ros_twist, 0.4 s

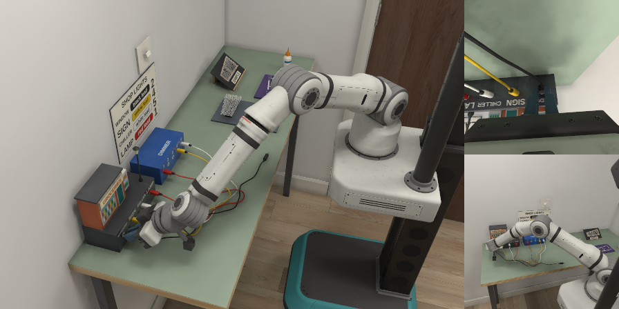R 658 502 51, 76 -5 -65, 6 100 0, 10. Camera 233 1211 971, 17 -75 -64, -97 -23 1

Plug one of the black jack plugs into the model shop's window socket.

twist: {linear: {x: 0.012, y: -0.002, z: 0.001}, angular: {x: 0.00, y: 0.00, z: 0.00}}
gripper: {position: 0.000}
